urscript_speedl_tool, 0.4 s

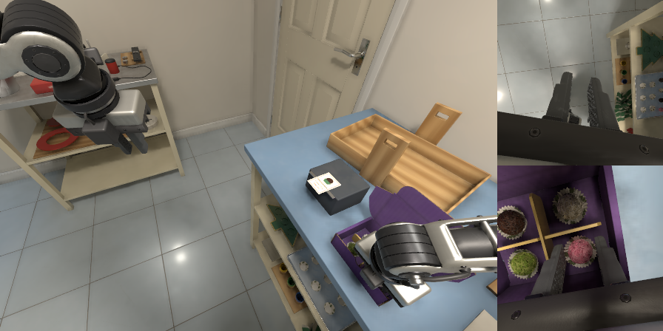R 275 492 154, 28 95 13, 41 0 -91, 35. L -219 268 317, -3 95 31, 100 0 8, 20. Base. Camera 513, 0 71 70, 100 0 0

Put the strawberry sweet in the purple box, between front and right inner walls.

speedl(in_tool([0.007, 0.001, -0.018, 0.00, 0.00, 0.00]), a=5) # right
rq_move(167) # right
speedl(in_tool([0.024, 0.026, 0.005, -0.35, -0.14, 0.37]), a=5) # left
rq_move(223) # left
set_base([0.000, 0.000, 0.000])
